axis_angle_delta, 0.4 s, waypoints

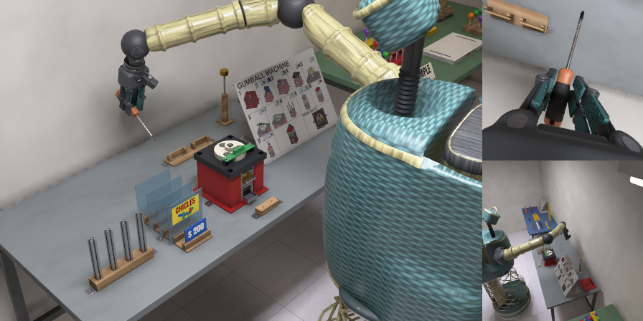R 953 -57 250, 25 -4 -97, 16 99 0, 32. Base. Camera -347 1159 1191, 48 -68 -55, -81 -58 0

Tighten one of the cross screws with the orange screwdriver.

position: -4.1 -0.1 3.5; rotation: -0.18 -0.70 -0.69 13.2; gripper: 2.2
base: 0.0 0.0 0.0
